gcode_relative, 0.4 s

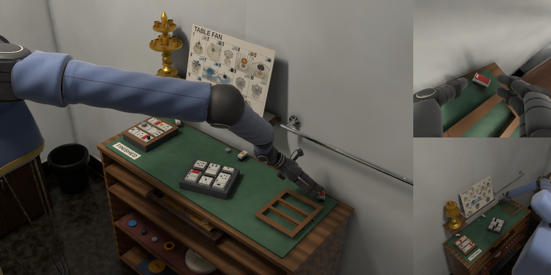R 906 -739 79, 51 -57 -64, -61 -77 19, 62, tips 0 -43 177, 15 41 178, -15 41 178. Base. Camera -388 -1335 1238, 62 55 -56, 66 -75 -1

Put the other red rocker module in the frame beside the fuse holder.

G91 G1 X18.2 Y-19.3 Z-22.1 A-0.1 B-0.1 C-0.7 S49.5
M100 (thumb) 0.0 3.9 -0.4
M100 (index) 0.0 -3.4 -0.5
M100 (middle) 0.0 -3.0 -0.3
